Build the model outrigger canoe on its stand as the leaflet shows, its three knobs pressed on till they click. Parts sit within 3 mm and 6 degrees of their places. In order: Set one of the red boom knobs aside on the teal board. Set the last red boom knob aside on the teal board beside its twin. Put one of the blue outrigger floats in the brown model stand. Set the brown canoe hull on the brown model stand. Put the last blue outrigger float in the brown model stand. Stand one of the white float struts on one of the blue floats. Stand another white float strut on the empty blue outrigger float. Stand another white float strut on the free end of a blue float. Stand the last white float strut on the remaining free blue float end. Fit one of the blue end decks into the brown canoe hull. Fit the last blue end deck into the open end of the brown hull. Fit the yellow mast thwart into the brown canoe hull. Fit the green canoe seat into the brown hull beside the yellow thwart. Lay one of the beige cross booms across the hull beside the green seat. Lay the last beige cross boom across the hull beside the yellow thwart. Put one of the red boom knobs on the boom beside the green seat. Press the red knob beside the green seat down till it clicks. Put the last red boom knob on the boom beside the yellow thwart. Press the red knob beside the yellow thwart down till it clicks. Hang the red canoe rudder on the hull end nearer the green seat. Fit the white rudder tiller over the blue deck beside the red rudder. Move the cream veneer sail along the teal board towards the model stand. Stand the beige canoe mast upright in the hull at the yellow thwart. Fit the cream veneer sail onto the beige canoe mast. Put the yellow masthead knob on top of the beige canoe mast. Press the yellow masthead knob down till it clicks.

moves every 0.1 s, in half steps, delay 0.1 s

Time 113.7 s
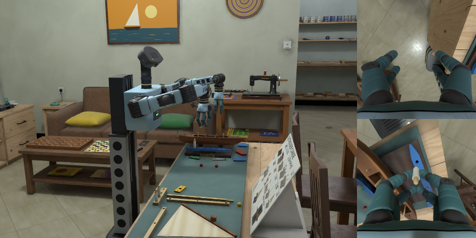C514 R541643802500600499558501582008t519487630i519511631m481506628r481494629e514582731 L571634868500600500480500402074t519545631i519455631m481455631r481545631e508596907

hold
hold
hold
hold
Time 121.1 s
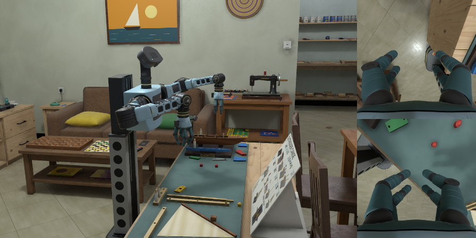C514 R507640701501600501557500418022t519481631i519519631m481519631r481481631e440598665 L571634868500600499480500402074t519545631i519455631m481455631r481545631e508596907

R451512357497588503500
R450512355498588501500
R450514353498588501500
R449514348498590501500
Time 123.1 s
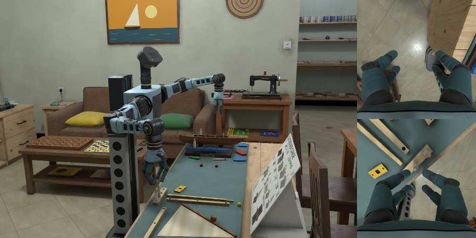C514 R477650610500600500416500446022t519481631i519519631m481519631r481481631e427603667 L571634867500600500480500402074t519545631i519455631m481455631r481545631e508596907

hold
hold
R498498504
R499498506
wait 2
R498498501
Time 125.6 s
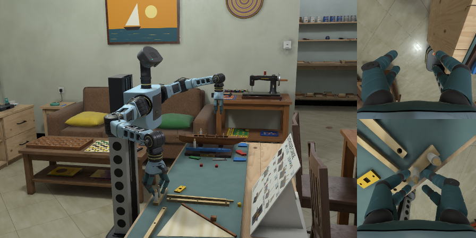C514 R477663610500600500416500446020t519482631i519519631m481519631r481481631e427605668 L571634867500600500480500402074t519545631i519455631m481455631r481545631e508596907

Ri500495500m500496500r500505500
Rm500496500
Rt500503499i500497499m500498499r500503499
Rt500507497i500493496m500494497r500506497
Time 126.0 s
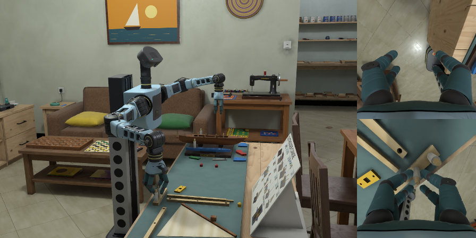C514 R477663610500600500416500446011t519487632i519514631m481514631r481487631e427605668 L571634867500600500480500402074t519545631i519455631m481455631r481545631e508596907

Rt500510496i500488495m500490496r500510496
Ri500488495r500509496
Ri500487495m500493498r500507497
hold
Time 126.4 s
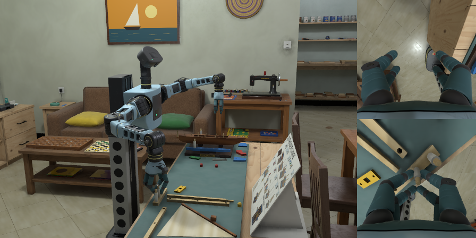C514 R478663610500600500416500446008t519489631i519513631m481507628r481494628e427605668 L571634867500600500480500402074t519545631i519455631m481455631r481545631e508596907

Rm500496498
R497490503i500488495r500504498
R497474503
R498460501
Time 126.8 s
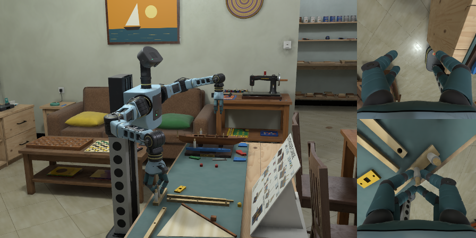C514 R477662610500600500416500446008t519489631i519513631m481507628r481494628e427605668 L571634867500600500480500402074t519545631i519455631m481455631r481545631e508596907

R500450503
R508446517
R522446539500496500500
R541452573500490500500
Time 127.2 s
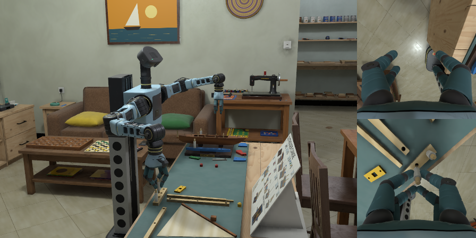C514 R478655611500600500416500446008t519489631i519513631m481507628r481494628e427605668 L571634867500600500480500402074t519545631i519455631m481455631r481545631e508596907

R560466609500486500500
R574478633500482500500e494508502
R580486646503480500500e504506499
R584490651503476500500
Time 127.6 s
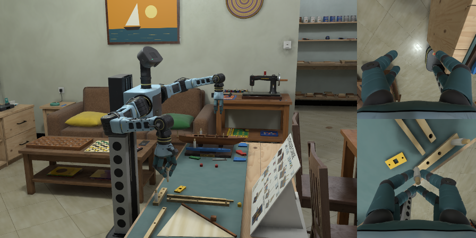C514 R488649628500600499421499439008t519489631i519513631m481507628r481494628e424605669 L571634867500600500480500402074t519545631i519455631m481455631r481545631e508596907

R585490652503474500500
R583492654503472500500
R583490654502472499500
R583492654503470497500
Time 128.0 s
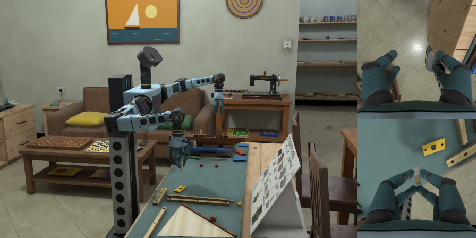C514 R503648652499600499430499429008t519489631i519513631m481507628r481494628e428604667 L571634868500600500480500402074t519545631i519455631m481455631r481545631e508596907

R583492654504470499500
R583492654504470499500
R583492654503470500500
R583490654503468500500e620452505
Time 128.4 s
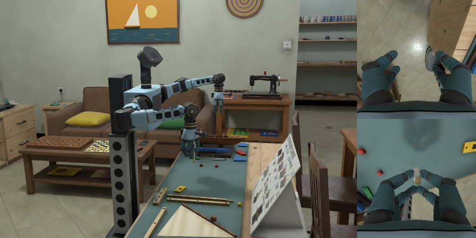C514 R517646676500600499443499418008t519489631i519513631m481507628r481494628e440599665 L571634868500600500480500402074t519545631i519455631m481455631r481545631e508596907

R585490652502468499500
R585490652502470499500
R585492652502472499500
R583492654504474499500e636460557
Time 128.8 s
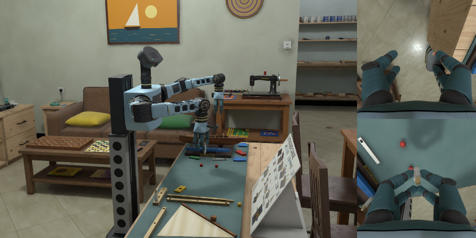C514 R532645700499600499458498409008t519489631i519513631m481507628r481494628e461591666 L571634868500600500480500402074t519545631i519455631m481455631r481545631e508596907

R583492654503476497500e636464573
R580490649503478497500e628468584
R577492643502480499500
R568498625502484499500
